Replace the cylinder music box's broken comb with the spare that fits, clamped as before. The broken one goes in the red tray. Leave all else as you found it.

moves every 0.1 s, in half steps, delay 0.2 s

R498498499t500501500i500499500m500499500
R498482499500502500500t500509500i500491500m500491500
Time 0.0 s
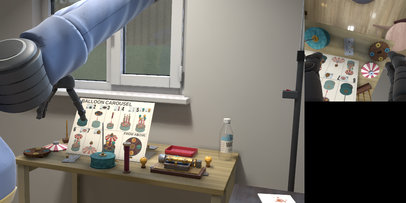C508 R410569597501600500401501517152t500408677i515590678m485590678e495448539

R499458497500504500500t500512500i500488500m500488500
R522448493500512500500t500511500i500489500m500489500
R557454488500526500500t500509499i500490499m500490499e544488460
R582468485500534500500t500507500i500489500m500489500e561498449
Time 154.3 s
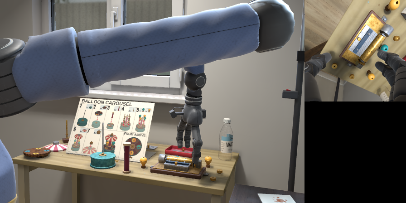C508 R536592559497599512474488596109t500430677i515562678m485561678e561486444

R510496492498462499500t500509500i500488500m500488500
R510496492498462499500t500509500i500488500m500488500
R510496492498460499500t500510500i500488500m500488500e497492505
R510498492499460497500t500510500i500488500m500488500e496488507
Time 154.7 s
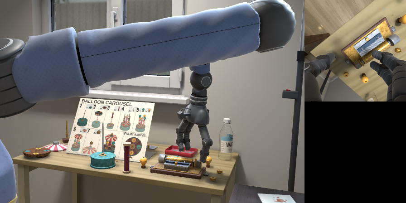C508 R539591557494599509446489583085t500440677i515548678m485547678e561486444

R512496493499462497500t500510500i500488500m500488500
R510496492498462496500t500512500i500488500m500488500
R510496492499462497500t500512500i500488500m500488500
R510496492499460497500t500512500i500495500m500495500
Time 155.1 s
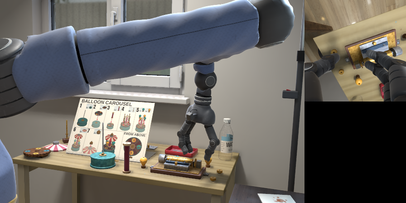C508 R542591555493600506423490563060t500452677i515534678m485534678e560483444

R513498492499460497500t500512500i500495500m500495500
R512498493499460497500t500512500i500496500m500497500
R510496492499462497500t500505500i500499500m500499500e496492509
R510496492499462497500t500510497i500490497m500490497e496488507
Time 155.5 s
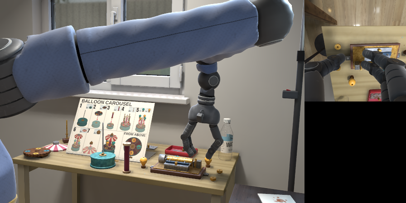C508 R545592554493600504407492537037t500466677i515526678m485525678e560482444

R510498492499462497500t500503500i500499500m500499500
R510498492499460497500t500509497i500493498m500494498
R510496492499460497500t500519493i500487495m500487495
R510498492499462497500t500501500i500500501m500500501
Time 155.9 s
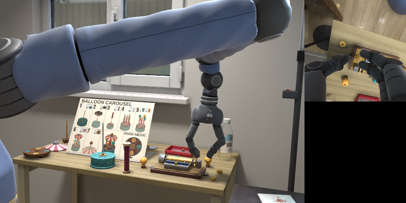C508 R548592552493600501401493507023t500475676i515520677m485520677e559480445

R510498492499462497500t500495503i500506502m500506502
R510498492501460496500e498492503
R510498492502460497500e497490501
R510498492501460498500
